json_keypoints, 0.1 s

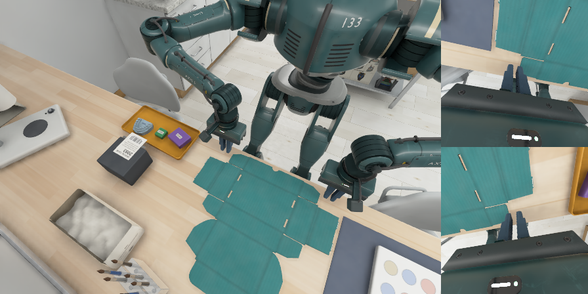R 401 -137 55, 7 0 -100, 1 -100 0, 10. L 401 202 55, 6 1 -100, 0 -100 -1, 8. Base. Camera 730 66 646, -45 -31 -83, -50 86 -5
{"right": {"points": [393.0, -136.8, 174.8, 401.3, -121.4, 55.1, 401.5, -151.7, 55.0]}, "left": {"points": [394.5, 201.3, 175.1, 401.2, 188.2, 55.2, 401.3, 215.8, 55.4]}, "base": [0.0, 0.0, 0.000]}

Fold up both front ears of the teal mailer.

{"right": {"points": [392.9, -136.9, 174.9, 401.4, -126.4, 55.2, 401.5, -146.7, 55.2]}, "left": {"points": [394.6, 201.3, 175.3, 401.4, 192.0, 55.4, 401.5, 212.0, 55.5]}}
